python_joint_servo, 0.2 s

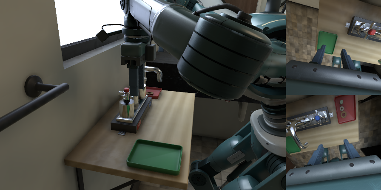R joints 115 29 -85 107 -64 99 -99, 366 -72 246, -1 0 -100, 1 -100 0, 60. L joints 111 62 -90 118 -72 102 -122, 374 258 195, -1 0 -100, 0 -100 0, 46. Torso joints 344. Base. Camera 229 762 392, 23 -89 -38, -97 -26 1
right.servo_j([2.005, 0.506, -1.492, 1.873, -1.111, 1.721, -1.731])
right.gripper.move(0.060)
left.servo_j([1.937, 1.085, -1.576, 2.056, -1.263, 1.777, -2.135])
left.gripper.move(0.046)
torso.move(0.344)
base.move(0.000, 0.000, 0.000)

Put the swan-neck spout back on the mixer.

finish()
